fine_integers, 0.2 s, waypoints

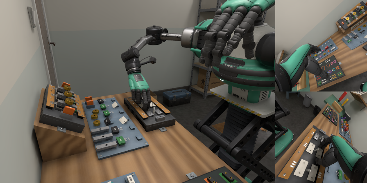R 450 -125 45, 0 1 -100, 3 100 1, 40, tips 14 18 124, 24 72 126, 6 72 125, -10 41 59, -22 41 54. L 432 242 319, 0 0 -100, -100 0 0, 96, tips 15 12 123, 21 -106 124, 4 -106 125, -13 -107 122, -28 -104 102. Base. Camera 736 500 387, -36 -85 -38, -92 39 0
44990,-12508,4519,-480,-31383,-168,3952,1445,1763,12448,2389,7201,12565,639,7230,12523,-1020,4109,5942,-2166,4113,5359,43155,24249,31898,22211,-22201,-4,9600,1507,1198,12309,2108,-10569,12422,399,-10623,12529,-1252,-10686,12156,-2814,-10443,10218,0,0,0

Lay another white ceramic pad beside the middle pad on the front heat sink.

44992,-12505,4535,-480,-31384,-169,4809,1447,1507,12449,2388,7773,12563,639,7792,12520,-1020,4059,6142,-2166,4013,5559,43154,24245,31898,22212,-22202,-2,9600,1507,1198,12309,2108,-10569,12422,399,-10623,12529,-1252,-10686,12156,-2814,-10443,10218,2,-1,-3
